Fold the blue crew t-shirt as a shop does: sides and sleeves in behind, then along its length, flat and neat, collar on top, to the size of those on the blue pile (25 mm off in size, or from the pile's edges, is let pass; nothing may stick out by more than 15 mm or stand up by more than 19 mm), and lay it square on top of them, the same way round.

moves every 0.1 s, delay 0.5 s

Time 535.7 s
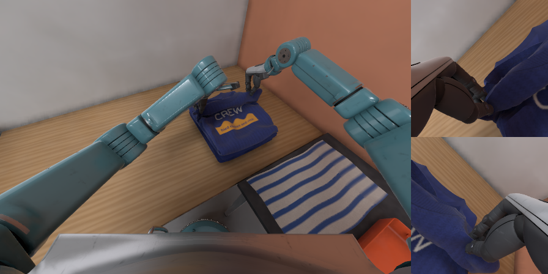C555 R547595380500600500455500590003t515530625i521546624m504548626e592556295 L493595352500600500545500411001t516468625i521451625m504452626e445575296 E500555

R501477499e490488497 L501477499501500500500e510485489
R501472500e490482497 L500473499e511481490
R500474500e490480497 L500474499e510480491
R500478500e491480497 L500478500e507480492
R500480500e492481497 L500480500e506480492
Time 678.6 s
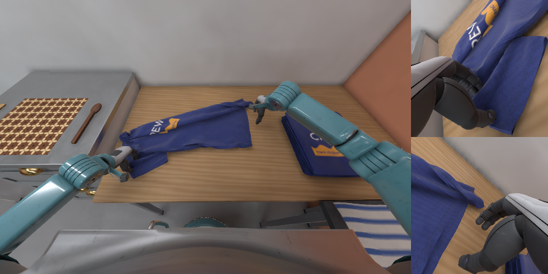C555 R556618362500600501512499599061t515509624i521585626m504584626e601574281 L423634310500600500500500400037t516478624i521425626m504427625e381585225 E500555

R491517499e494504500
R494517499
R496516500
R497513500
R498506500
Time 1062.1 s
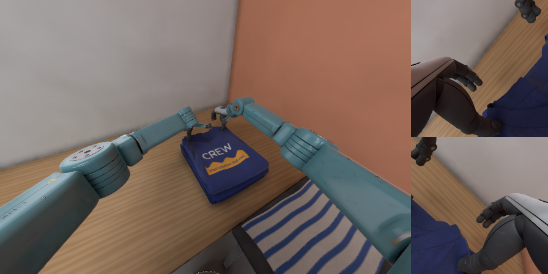C542 R516612401491598517450481584070t515505625i521589625m504590625e562563308 L476612383493599515525516405069t515495624i521410625m504411626e443561293 E492542

R504489500t500498500 L497490497501501500500e488494502
R507491500500498500500 L495491494501502500500t500502500
R509491499500497500500 L494491492500503500500
R511492498500497500500 L493492490500503500500
R513492498500497500500 L492492489501503499500t500501500
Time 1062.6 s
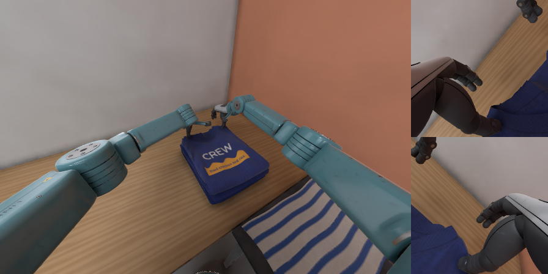C542 R516608401490598518449480584068t515506624i521589625m504590625e564562308 L476608383493599515525517405068t516493624i521410625m504411626e441558293 E492542

R514492498500497500500 L492492488501504499500
R514492498500496501500 L491492487500504500500
R514492498500496501500 L491491488500504500500
R515492498500496500500 L491491488501504499500
R514492498500497500500 L491492488501503499500
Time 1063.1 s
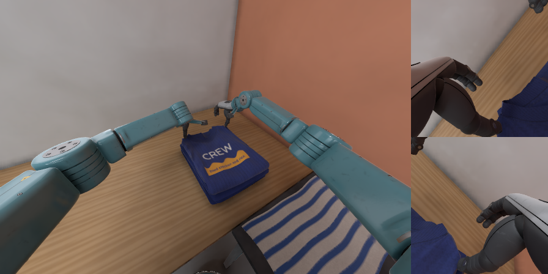C542 R521603401490598517446480581070t515505624i521589625m504590625e569561308 L472604378494598517521518404070t515495624i521410625m504411626e429558292 E492542

R513492498500497500500 L491493488500503500500
R514492498500496500500 L492492489500504500500
R513492498500496501500 L492492489501504499500
R512493499500497501500 L492493489501503499500
R511494499500497500500 L493493490500503500500
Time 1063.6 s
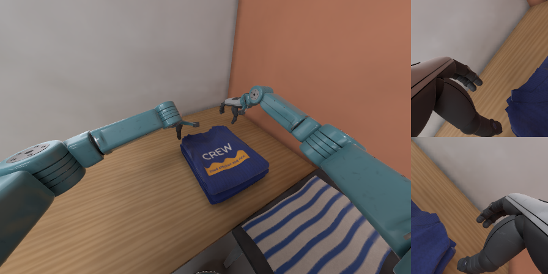C542 R529599400488598517441479578070t515505624i521589625m504590625e575560307 L468599372496598520514520403070t515495624i521410625m504411626e417558290 E492542

R510494498 L494494491500503500500e487494496
R510494499500498500500 L494494492
R509495499500498500500 L494495493500502500500
R508495499500498500500 L495495494
R506497499 L497497496500501500500
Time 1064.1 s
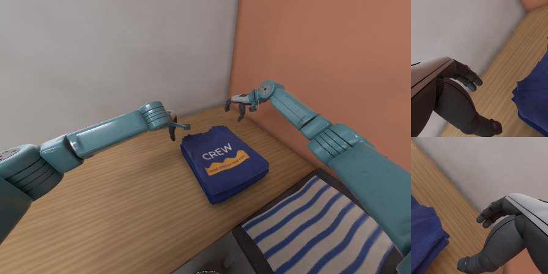C542 R535595399486598516436478574070t515505624i521589625m504590625e578559307 L464595366498598521508521403070t515496624i521410625m504411626e408557287 E492542

hold
hold
L499500500
hold
B495498499
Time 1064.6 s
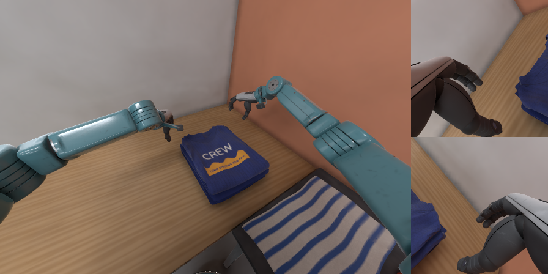C542 R540592398486598516433478571070t515505624i521589625m504590625e581558306 L461592362499598521505522402070t515496624i521410625m504411626e403555285 E492542

B483493497
B469487495
B457483494
B451480493
B449479492
B453481493
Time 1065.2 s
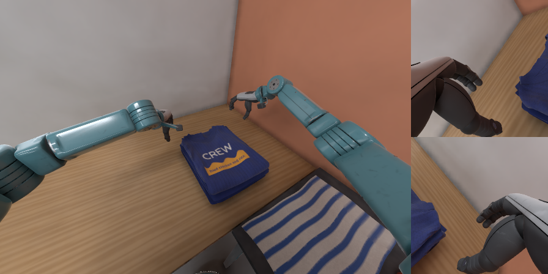C542 R540592398486598516433479572070t515505624i521589625m504590625e582558304 L461592362499598521505521402070t515496624i521410625m504411626e404555282 E492542

B461484494
B473489496
B488495498
hold
hold
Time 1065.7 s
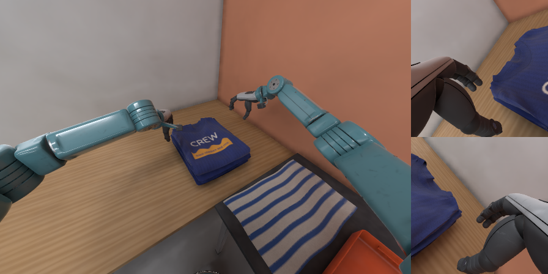C542 R540592398486598516434479572070t515505624i521589625m504590625e582558304 L461592362499598521505521402070t515496624i521410625m504411626e404555282 E492542

hold
hold
hold
hold
R499501498500498499500t500503500i500498500m500498500 L502501499499502500500t500498500i500502500m500502500
